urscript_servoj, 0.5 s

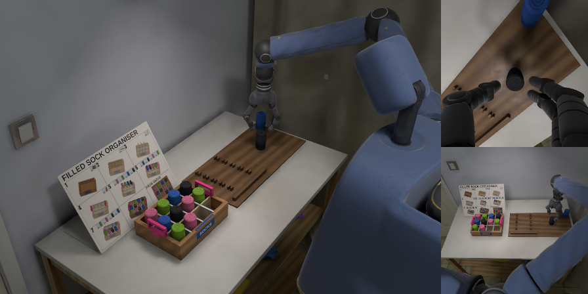R joints 113 42 -128 89 -68 17 -100, 842 -398 904, 0 0 -100, -58 -82 0, 54, tips 0 -39 177, 15 38 178, -15 38 178. Torso joints 647. Base. Camera -331 873 1960, 62 -55 -56, -66 -75 0
servoj([1.9788, 0.7390, -2.2401, 1.5569, -1.1891, 0.3008, -1.7481])
rq_move(164)
set_thumb([0.000, -0.039, 0.177])
set_index([0.015, 0.038, 0.178])
set_middle([-0.015, 0.038, 0.178])
set_torso([0.647])
set_base([0.000, 0.000, 0.0000])

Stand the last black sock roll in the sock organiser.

servoj([1.9416, 0.7392, -2.2390, 1.5542, -1.1634, 0.2757, -1.7429])
rq_move(179)
set_thumb([0.000, -0.034, 0.177])
set_index([0.015, 0.033, 0.178])
set_middle([-0.015, 0.034, 0.178])
set_base([0.000, 0.000, 0.0001])
